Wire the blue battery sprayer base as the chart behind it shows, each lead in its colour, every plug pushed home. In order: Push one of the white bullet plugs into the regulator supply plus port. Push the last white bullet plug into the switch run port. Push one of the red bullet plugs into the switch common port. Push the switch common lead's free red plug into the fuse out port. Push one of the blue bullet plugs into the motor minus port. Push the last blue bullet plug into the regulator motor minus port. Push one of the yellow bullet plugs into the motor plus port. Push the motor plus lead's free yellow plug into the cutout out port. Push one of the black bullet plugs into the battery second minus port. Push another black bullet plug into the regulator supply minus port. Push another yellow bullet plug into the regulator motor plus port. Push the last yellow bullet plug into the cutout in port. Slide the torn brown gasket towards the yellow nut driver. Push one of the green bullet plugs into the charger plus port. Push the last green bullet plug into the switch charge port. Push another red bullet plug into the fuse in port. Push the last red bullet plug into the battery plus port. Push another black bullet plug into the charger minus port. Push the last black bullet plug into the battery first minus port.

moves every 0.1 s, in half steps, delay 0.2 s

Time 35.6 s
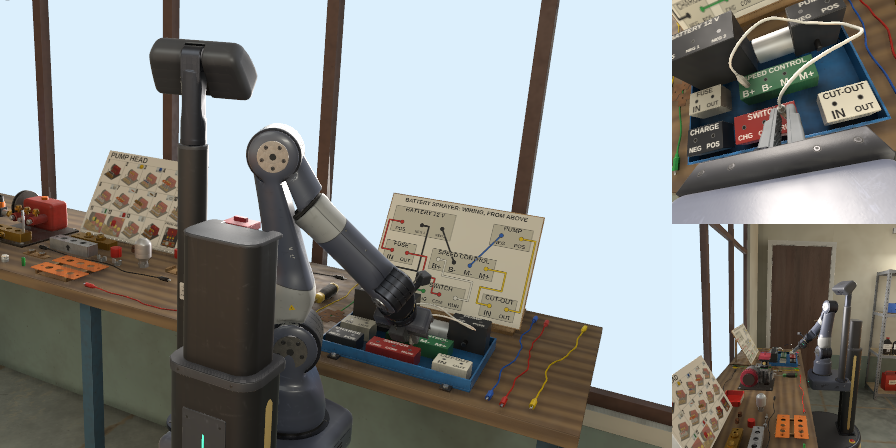C516 R550657578530571564591500458010e476553542

R502520499
R502522499
R502520499
R502518499
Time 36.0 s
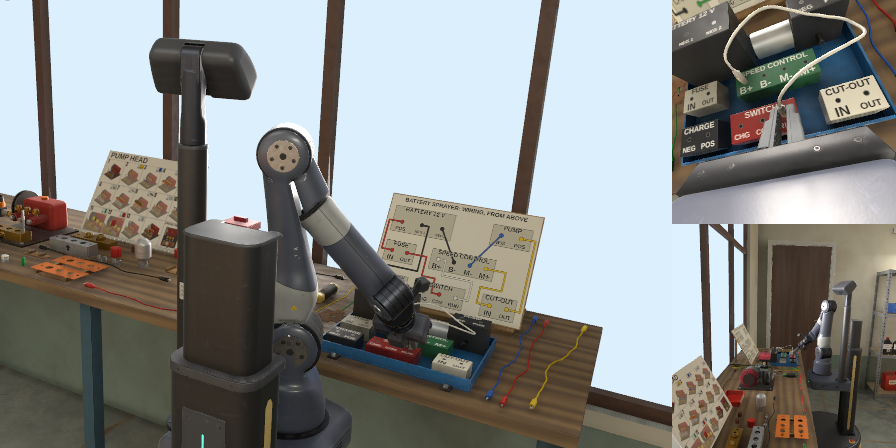C516 R550661578530570565591500458010e481553542

hold
R502512499
R502506499
R502504499
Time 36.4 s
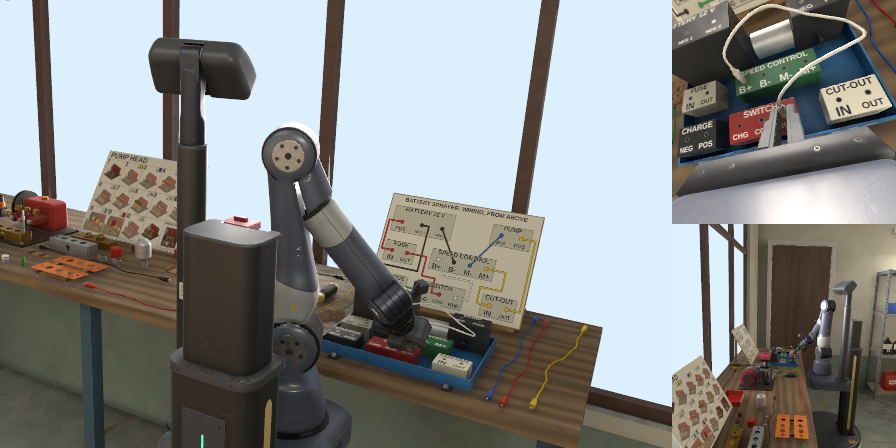C516 R550661578530569566591500458010e483553542

hold
hold
R502500500500500500500
hold
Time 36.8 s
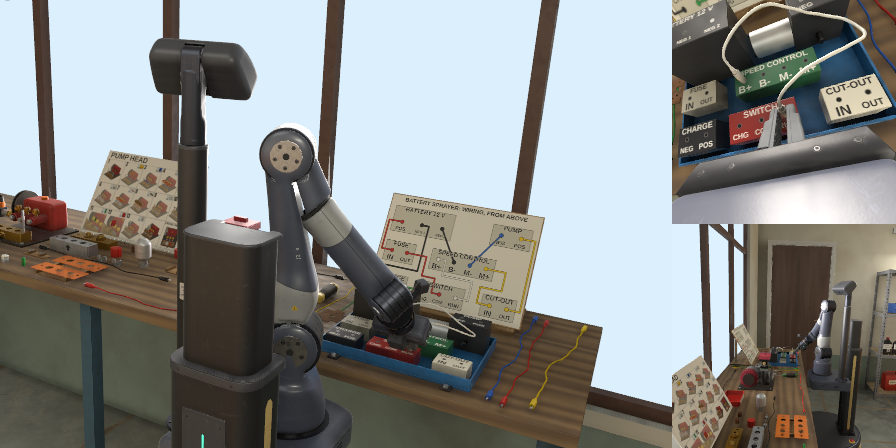C516 R550661578530570565591500458010e482553542

hold
hold
R500500500
hold
hold
hold
R500500500500500500514
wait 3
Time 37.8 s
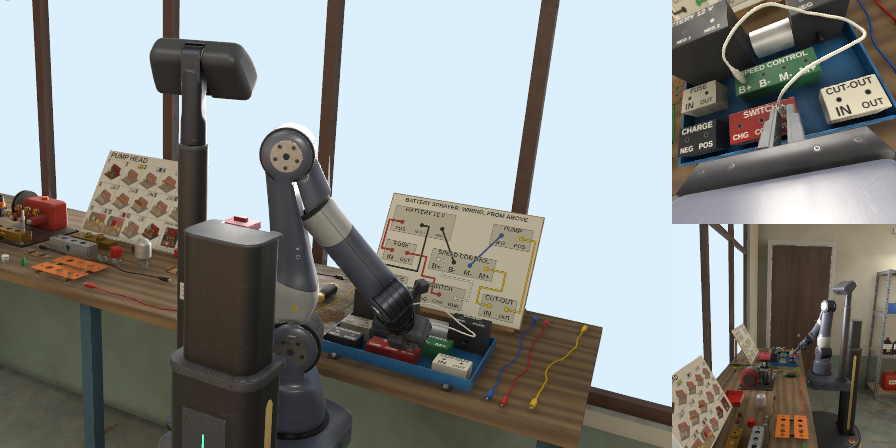C516 R550661578530570565591500458015e482553542

hold
R501492496499502498500
R501482488500504492500
R506458483500506482500
R516432483499506471500
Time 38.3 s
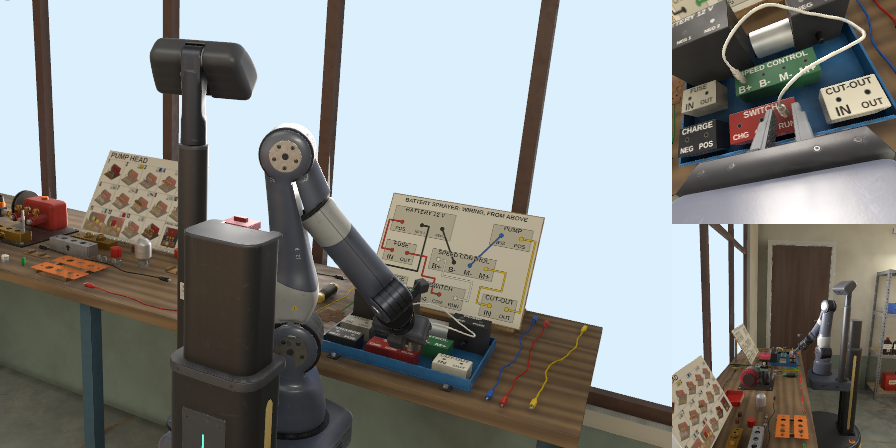C516 R550660578531570564591499458024e480553542

R531416497494494472500
R548410515490478483500
R558418524480468499500
R560434522468466515500
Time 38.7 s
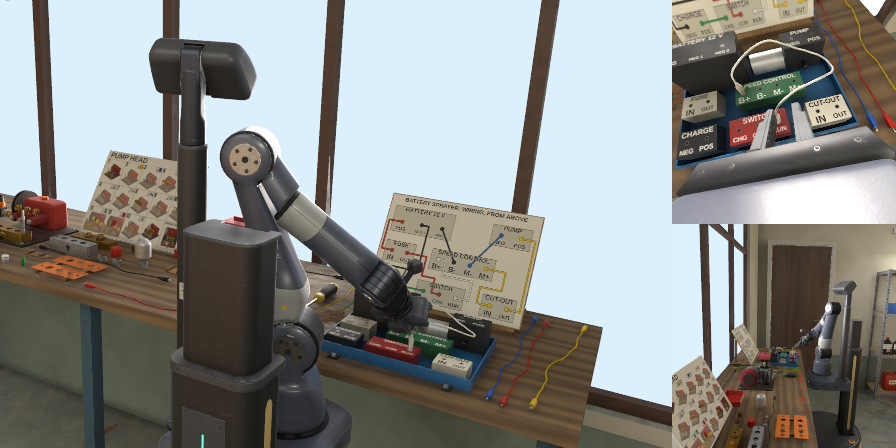C516 R553647576543565563589483457024e463556544

R563460503457474527500
R564486474447488533500
R563508449443502534500
R563522435441512531500
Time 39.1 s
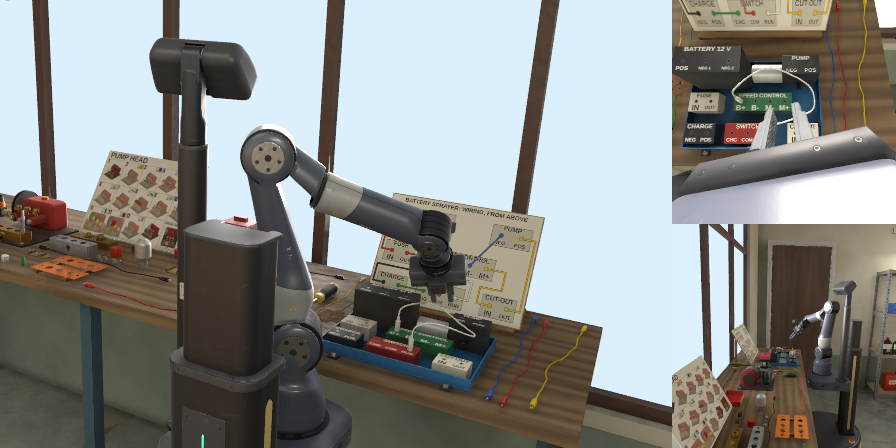C516 R566633579522581554597484483024e476554541

R558534429440518529500
R554542428438522527500
R551552430439524523500
R549560433438524520500
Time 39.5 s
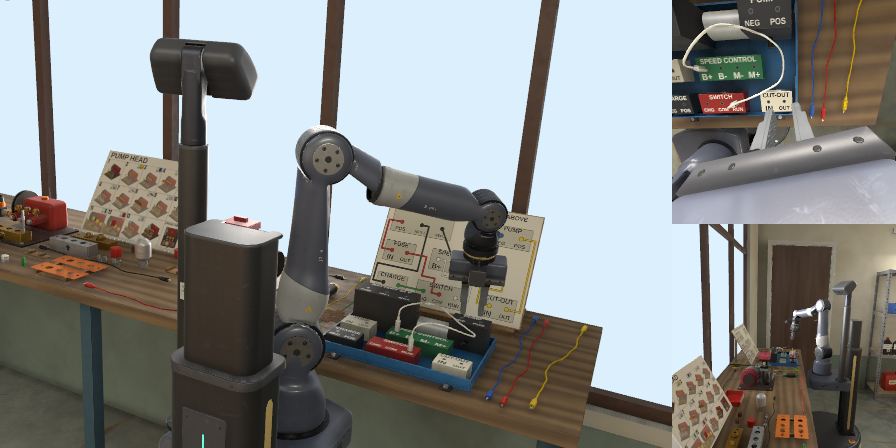C516 R580636566501599512598501480024e500554544

R543568440435520522500
R535576447433518521500
R525580456443512517500
R513576470455506516500
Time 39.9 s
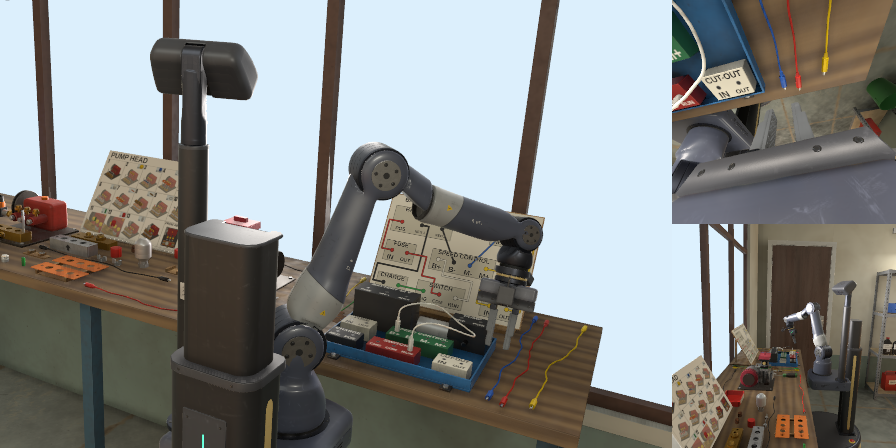C516 R591649552483593466592503462024e526562552

R504558482471502512500
R500540492486500507500
R499520498495500505500
R498506500500500502500
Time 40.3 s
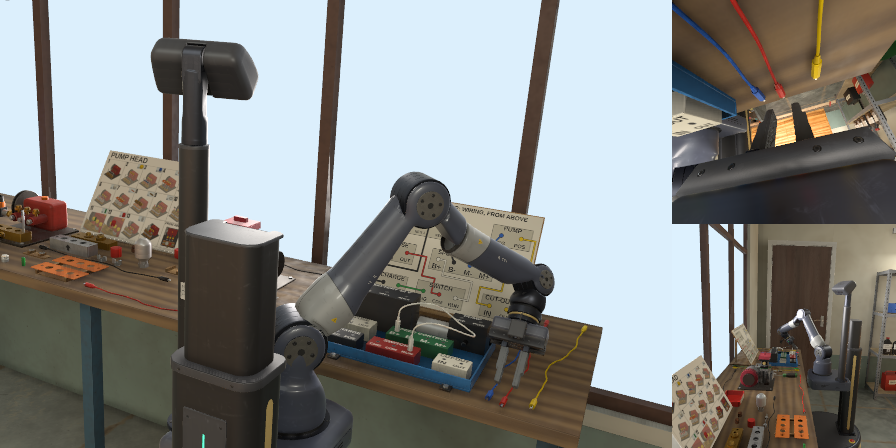C516 R595664545470573438589499455024e546575560

hold
hold
hold
hold
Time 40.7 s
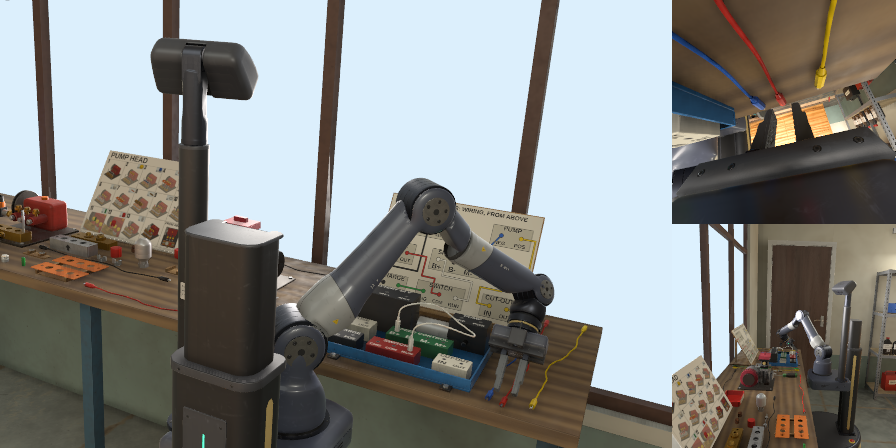C516 R595667545468571437590500455024e548578561

R498500500
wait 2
R498500500
R498510500
R500518500
R500518500
R500510500
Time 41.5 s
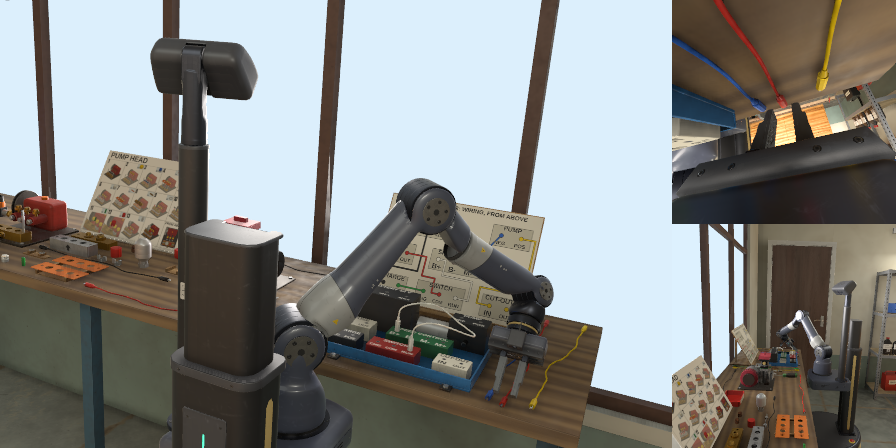C516 R595669545469571437590500455024e548578561

R498508500
R498508500
R498508500
R498506500
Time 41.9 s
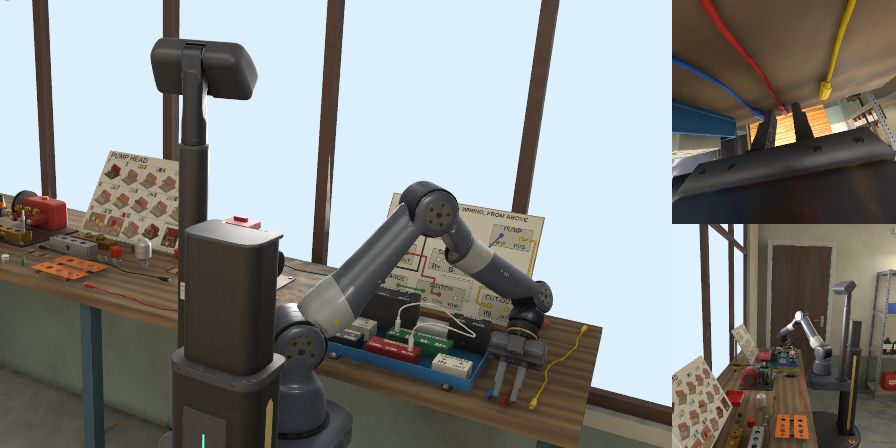C516 R595671545468571437590500455024e550579561

hold
R498506500500502500476
hold
R500506498
hold
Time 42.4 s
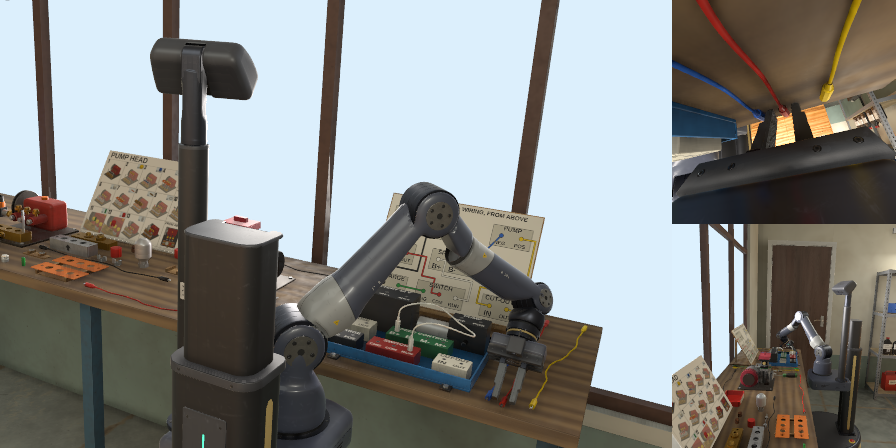C516 R595672545468570437589500455015e550580561

hold
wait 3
R502492492501502496500
R507474487501504488500
R518444476499514471500
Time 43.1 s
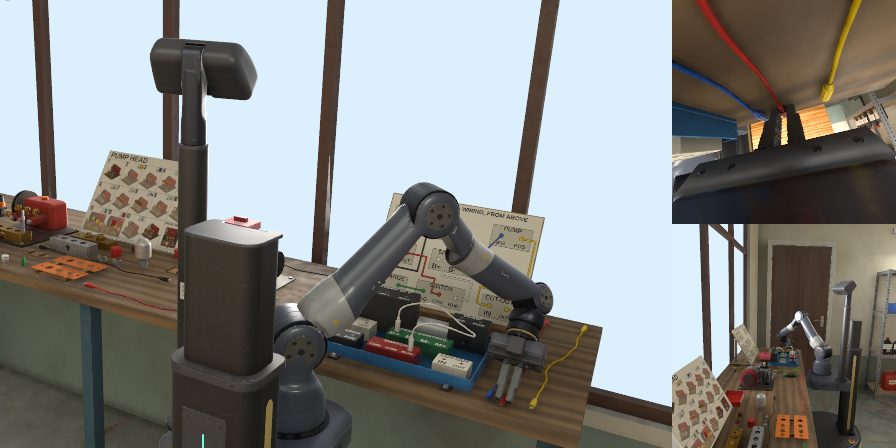C516 R595671544468571437589500454010e550579561

R526424467496526456500
R532410469495534443500
R537404476494536437500
R536402486495536433500
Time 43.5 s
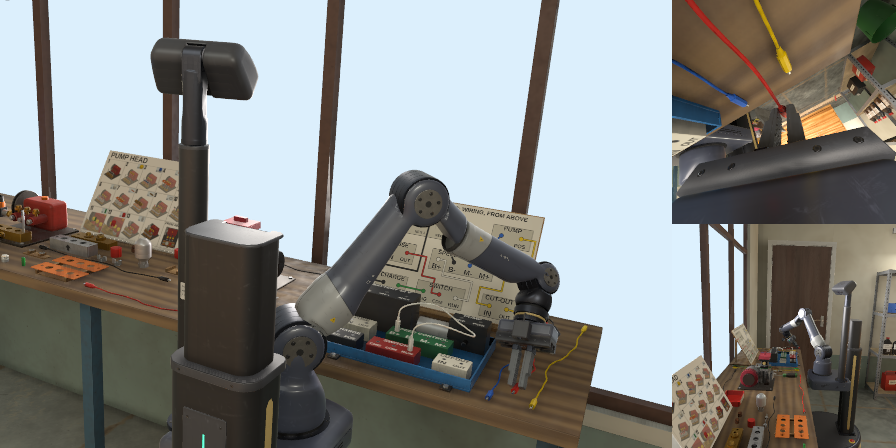C516 R600659539478577440579477442010e544573557

R532400495498536432500
R528398504500534430500
R522400513504534431500
R515404522510534430500
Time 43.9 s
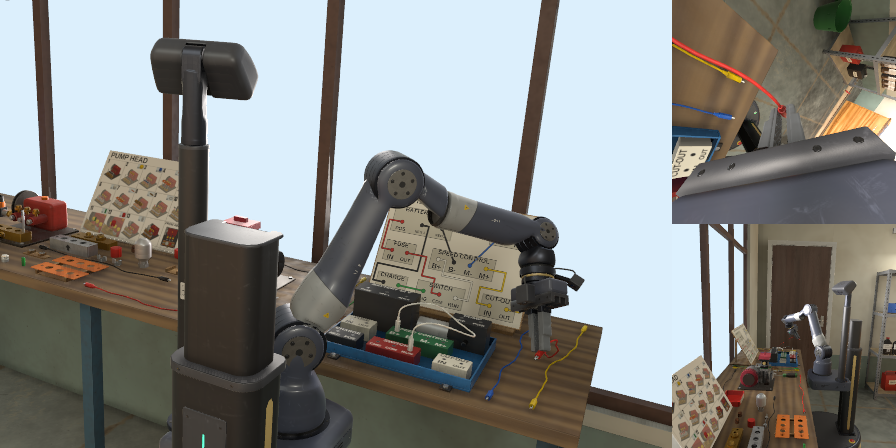C516 R607637537503581441539445426010e530564552

R508404529515532429500
R495412538518530430500
R485418546522530431500
R471432555529528437500
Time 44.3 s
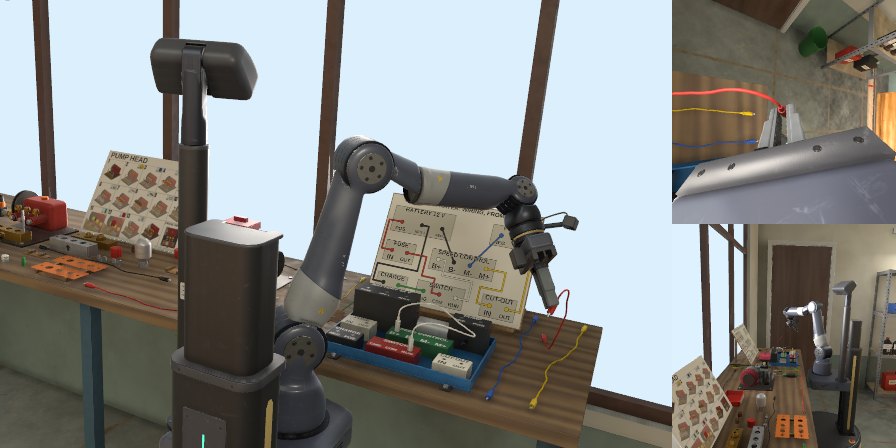C516 R610616542531577444488445418010e515557550

R455448561535522440500
R435472567537516447500
R420494569537510455500
R411518563534504467500
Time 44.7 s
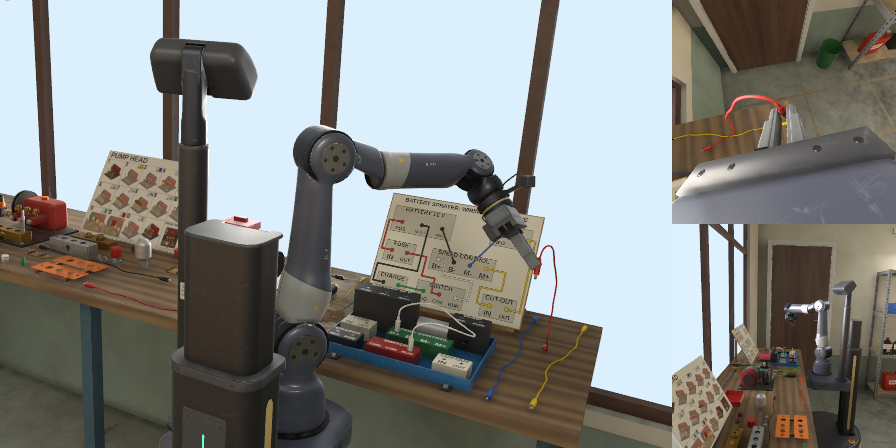C516 R602602555556568453453479414010e497553546

R406538558532498477500
R406554552527492488500
R407566546522488495500
R408576540517486498500
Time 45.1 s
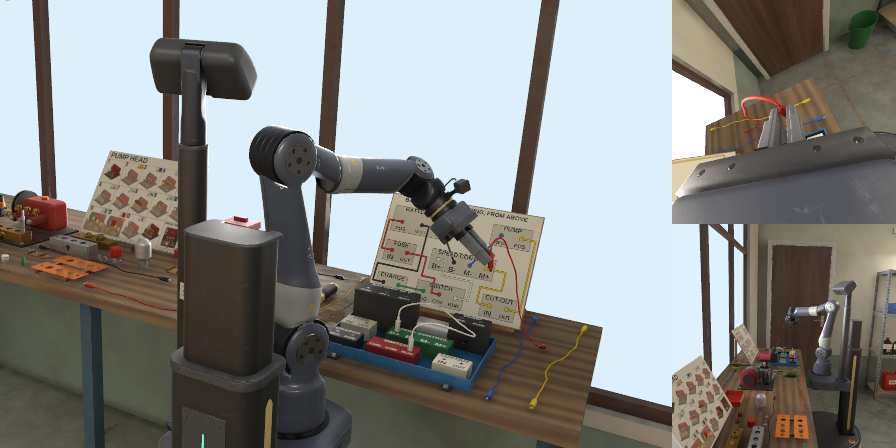C516 R582607569572563469451513414010e480553535

R410582534510482502500
R413588531504478507500
R417592528500478510500
R423598523491476510500
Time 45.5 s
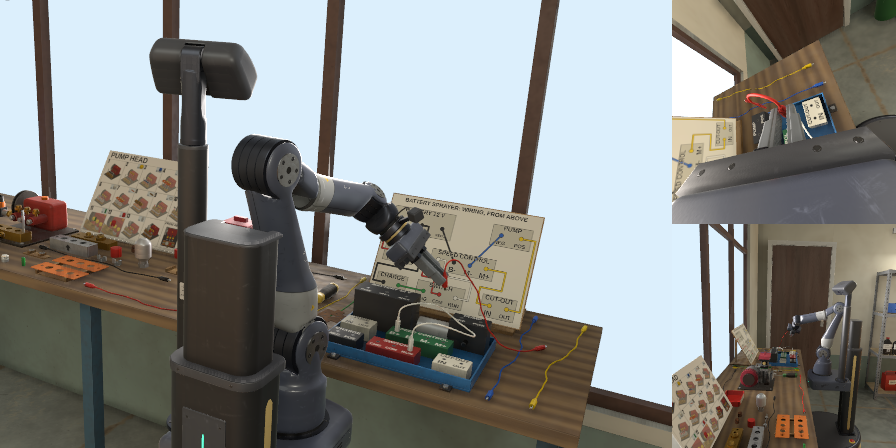C516 R562624577575564485462523410010e474556522

R430598518485476513500
R443592513478480513500
R459578509477486511500
R477556503480492508500
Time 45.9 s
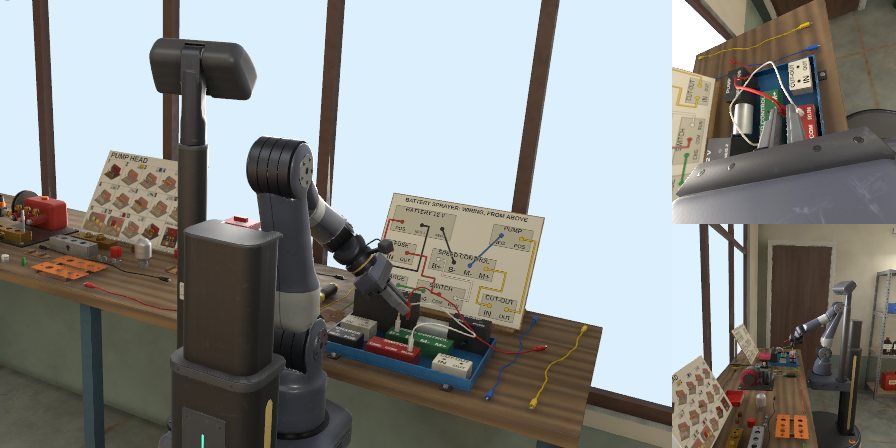C516 R546644582572569493477514404010e480556520

R489534502486496507500
R496516499493498504500
hold
hold
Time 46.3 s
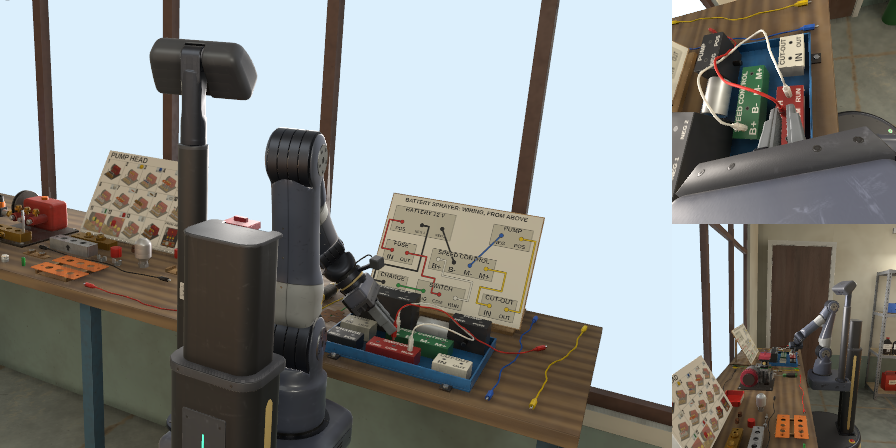C516 R541655582569571488482501402010e486553532

R502500500
hold
R504506499
R504512499
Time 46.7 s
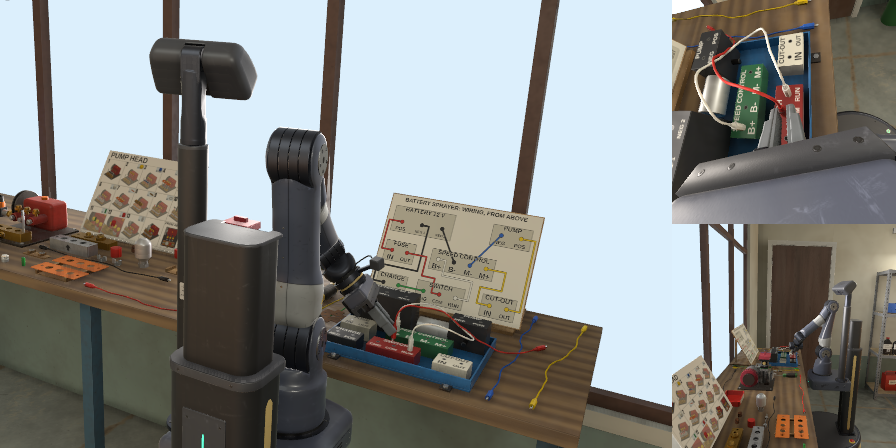C516 R541655582569571488483500402010e486553533

R504516499
R502516499
R502518500
R500520498
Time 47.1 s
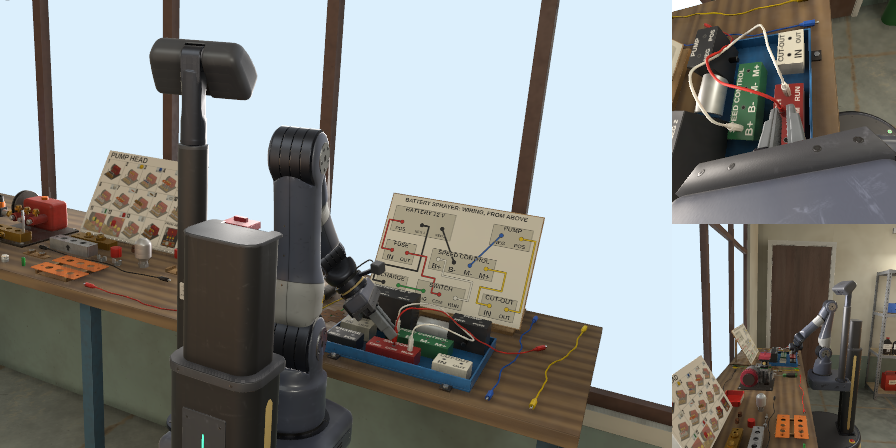C516 R542658582569571488483500402010e486553535

R500522498
R500522498
hold
hold
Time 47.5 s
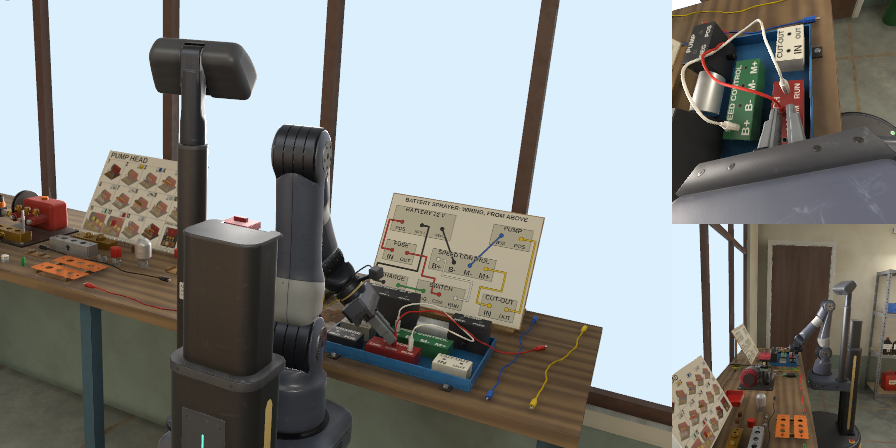C516 R542660582571570488483500402010e488553540

R500510498
R500504498
hold
hold
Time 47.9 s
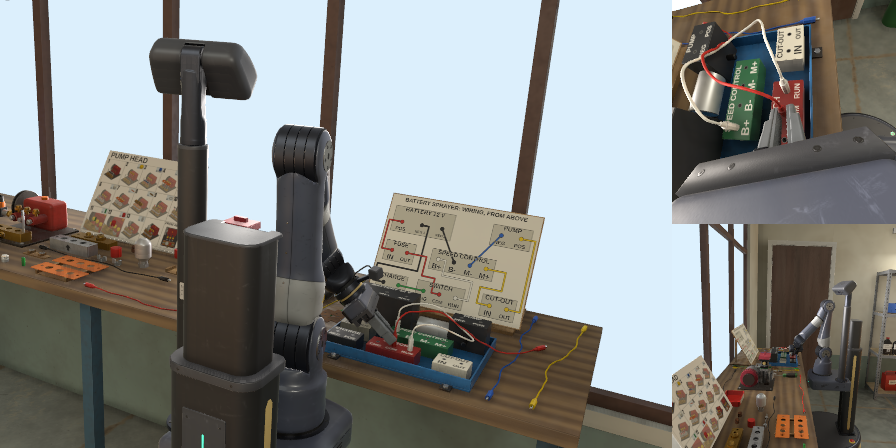C516 R542660582570570488483500401010e488553540

R500500500500500500500
hold
hold
hold
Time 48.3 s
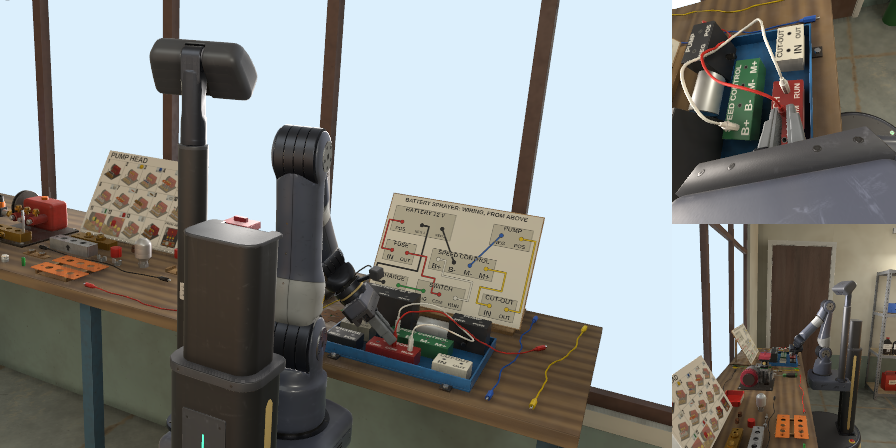C516 R542660582570570488483500401010e488553539

R500500500500500500514
hold
hold
hold
hold
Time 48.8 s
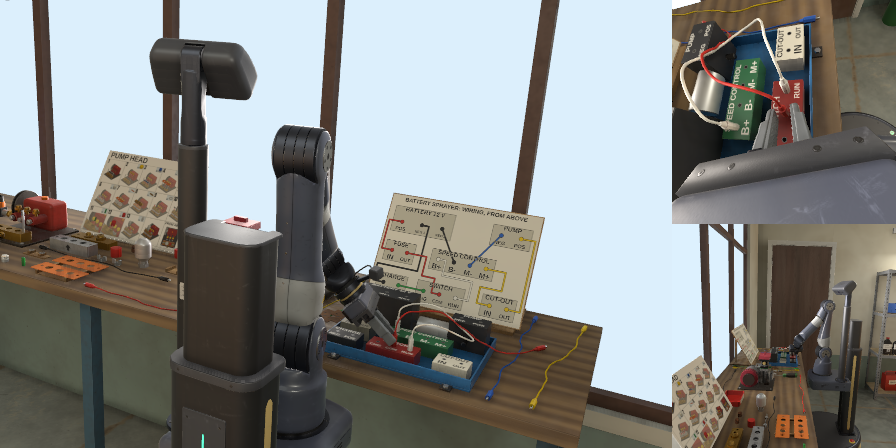C516 R542661582570570488483500401024e488553540

R494490501506496499500
R486476505513492499500
R484452517524490493500
R488426532537490490500
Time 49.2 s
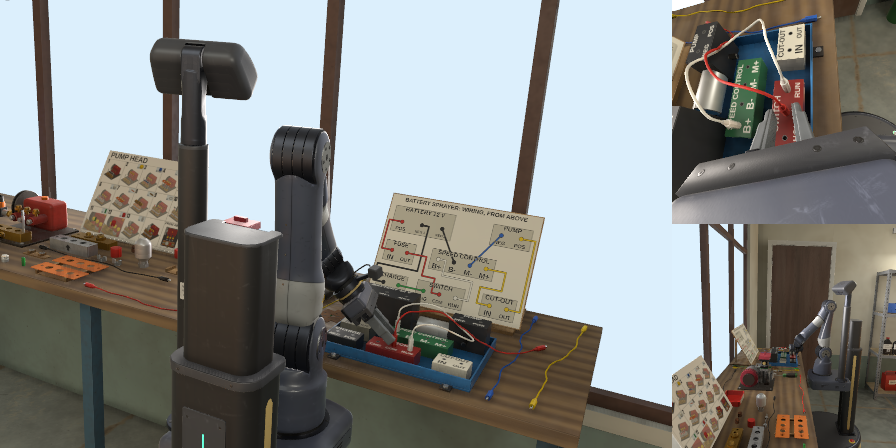C516 R541659582571570491485503401024e487553537

R519414541537502492500
R559416547530520493500
R591430548520532494500
R607450542513536497500
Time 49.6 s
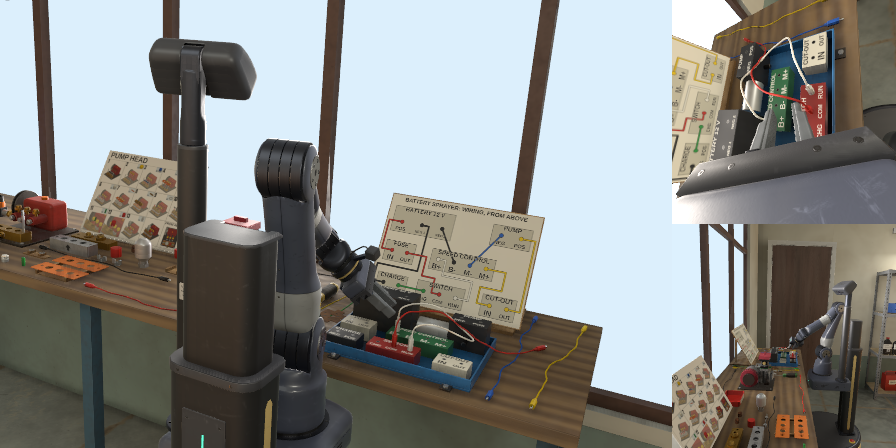C516 R542643590575566509487528405024e483556518

R617466534514538503500
R623478529520540509500
R624492523532542514500
R621502520541544518500
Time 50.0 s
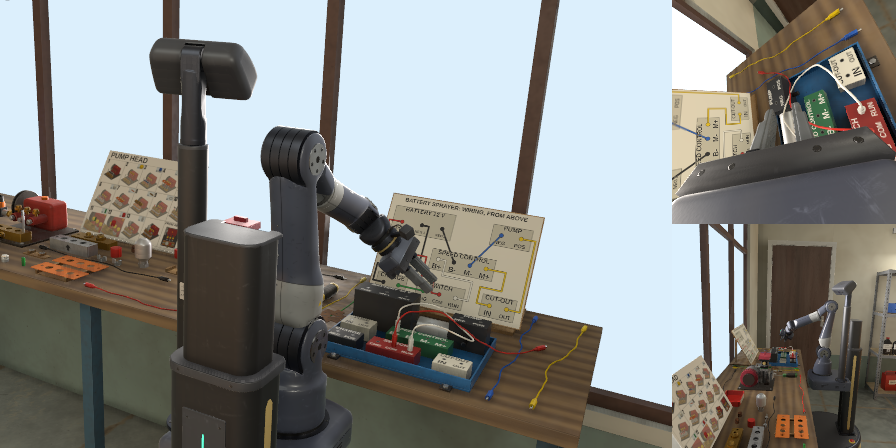C516 R566632599575566496461539417024e484553534

R617510517550544522500
R613516516556542523500
R610524514560540522500
R605530515565538521500
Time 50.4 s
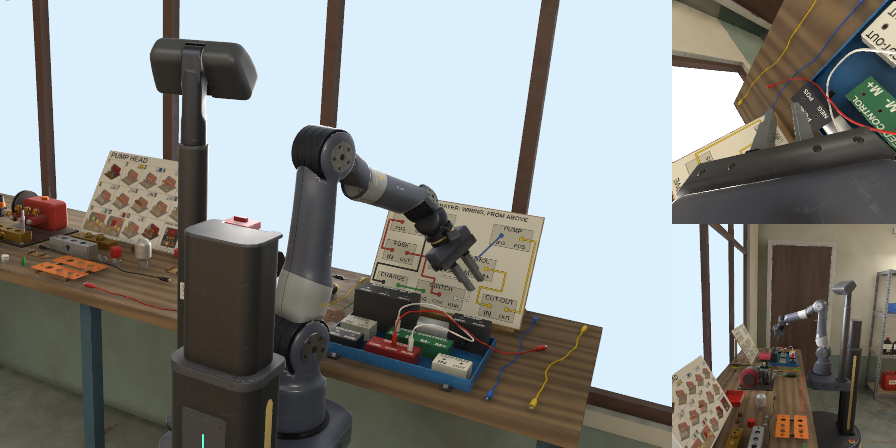C516 R591633604562578497431553450024e497554551

R598536513567538520500
R590542511568540518500
R584550511568544518500
R575556512567544520500
